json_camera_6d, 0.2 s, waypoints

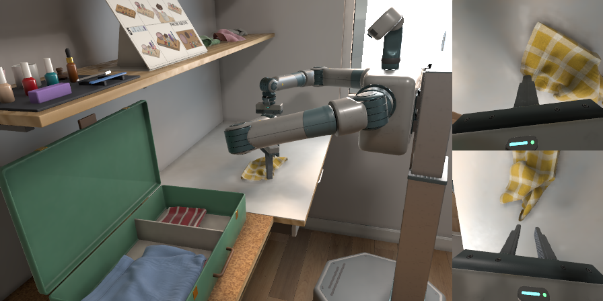R 226 -82 1806, 7 92 38, -92 -8 38, 37. L 199 118 1599, 7 92 38, -27 -35 90, 0. Base. Camera 738, -7 -92 -38
{"right": {"position": [0.226, -0.082, 1.806], "rotation": [-0.379, 0.374, -0.847, -0.923, -0.085, 0.375], "gripper": 0.037}, "left": {"position": [0.199, 0.118, 1.599], "rotation": [-0.961, 0.161, -0.225, -0.269, -0.347, 0.898], "gripper": 0.000}, "base": [0.000, 0.000, 0.000]}

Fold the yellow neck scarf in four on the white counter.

{"right": {"position": [0.226, -0.082, 1.806], "rotation": [-0.379, 0.374, -0.847, -0.923, -0.084, 0.375], "gripper": 0.037}, "left": {"position": [0.198, 0.114, 1.598], "rotation": [-0.961, 0.162, -0.225, -0.269, -0.348, 0.898], "gripper": 0.009}, "base": [0.000, 0.000, 0.000]}
